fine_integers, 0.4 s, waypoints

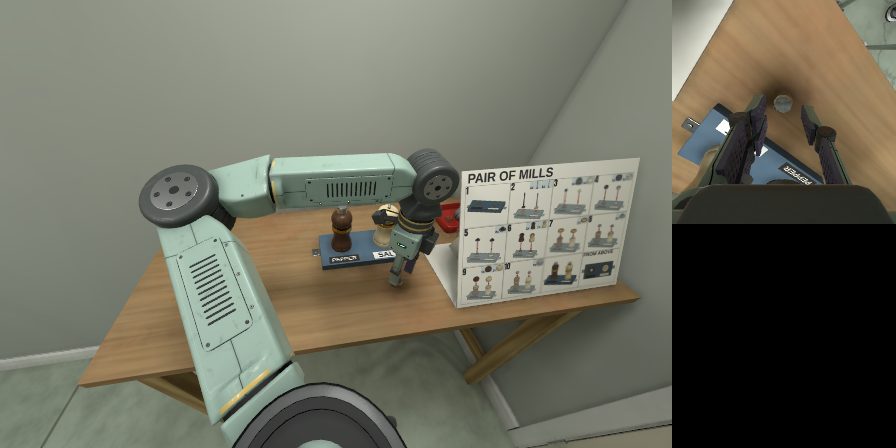R 529 -209 915, 0 0 -100, -68 74 0, 40. Base. Head -9 41. Camera 239 -13 1339, 74 -12 -66, -16 -99 0
52928,-20939,91539,-11424,29254,49,4013,0,0,0,-1599,7213

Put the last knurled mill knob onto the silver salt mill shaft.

52947,-21000,88123,-11426,29258,46,4014,-12,0,0,-1586,7204
